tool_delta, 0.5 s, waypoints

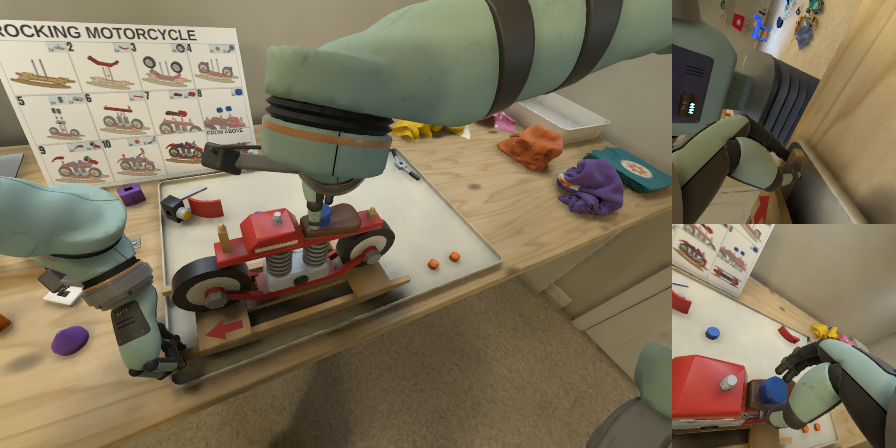R 13 252 258, 0 100 1, 19 -1 98, 38, tips 13 14 104, 20 65 105, 6 65 105. L -157 421 126, 31 94 13, -39 0 92, 0, tips 13 -31 104, 13 -49 105, 5 -38 53. Base. Head -25 31. Camera 454, 10 73 68, 99 -13 0

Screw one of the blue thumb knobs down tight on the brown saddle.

R499501501500501403501t500500500i500500500m500500500 L500500500499500500499t501484494i503516493m500500500 B500500500
